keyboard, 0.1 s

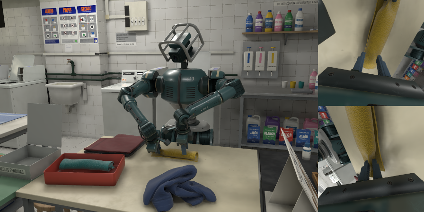R -12 543 1382, 22 74 64, -23 68 -70, 10. L 122 519 1320, 12 92 37, 27 -39 88, 34. Base. Camera 1397, 0 22 98, 100 2 0

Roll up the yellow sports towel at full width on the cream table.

R> x4 L> r3 k2 j1
